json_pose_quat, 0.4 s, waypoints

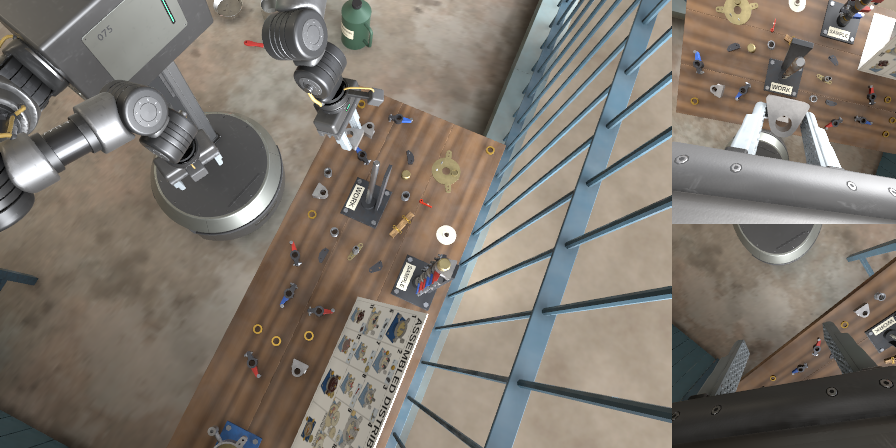R 404 -140 1101, -9 2 -100, 24 97 0, 84. L 606 123 1123, 30 7 -95, 25 -97 0, 41. Base. Camera 858 -229 2016, -16 20 -97, 77 64 0
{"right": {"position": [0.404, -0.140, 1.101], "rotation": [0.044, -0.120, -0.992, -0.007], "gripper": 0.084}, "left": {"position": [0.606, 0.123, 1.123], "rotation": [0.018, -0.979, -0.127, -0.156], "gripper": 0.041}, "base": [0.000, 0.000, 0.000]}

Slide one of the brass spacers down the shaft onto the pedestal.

{"right": {"position": [0.492, -0.191, 1.025], "rotation": [0.136, -0.394, -0.907, -0.063], "gripper": 0.041}, "left": {"position": [0.607, 0.123, 1.123], "rotation": [0.018, -0.980, -0.127, -0.155], "gripper": 0.031}, "base": [0.000, 0.000, 0.001]}
